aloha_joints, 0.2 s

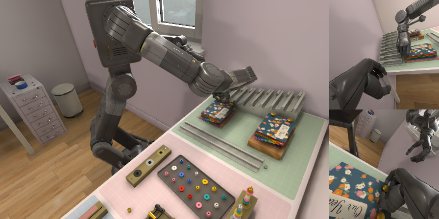R joints 52 32 -68 60 104 -75 -98, 452 -174 37, -2 6 -100, -37 93 6, 11, tips 17 28 106, 18 65 108, 6 44 74, -10 40 66, -21 40 59. L joints 32 39 -55 103 57 -41 14, 433 55 112, -6 -37 -93, -80 58 -18, 31, tips 15 -24 124, 21 -70 125, 4 -69 125, -12 -70 122, -28 -72 109. Torso joints 393. Base. Camera -50 -902 644, 20 77 -60, 95 -30 -7
[0.563, 0.687, -0.953, 1.796, 0.990, -0.716, 0.252, 0.32, 0.015, -0.024, 0.124, 0.021, -0.070, 0.125, 0.004, -0.069, 0.125, -0.012, -0.070, 0.122, -0.028, -0.072, 0.109, 0.900, 0.563, -1.195, 1.040, 1.823, -1.310, -1.716, 0.12, 0.017, 0.028, 0.106, 0.018, 0.065, 0.108, 0.006, 0.044, 0.074, -0.010, 0.040, 0.066, -0.021, 0.040, 0.059, 0.393, 0.000, 0.000, 0.000]

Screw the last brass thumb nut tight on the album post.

[0.561, 0.688, -0.952, 1.799, 0.988, -0.716, 0.254, 0.32, 0.015, -0.024, 0.124, 0.021, -0.070, 0.125, 0.004, -0.070, 0.125, -0.012, -0.070, 0.122, -0.028, -0.072, 0.109, 0.962, 0.458, -1.233, 0.883, 1.793, -1.494, -1.959, 0.08, 0.018, 0.031, 0.106, 0.018, 0.062, 0.108, 0.006, 0.044, 0.075, -0.010, 0.040, 0.066, -0.022, 0.039, 0.059, 0.393, 0.000, 0.000, 0.000]
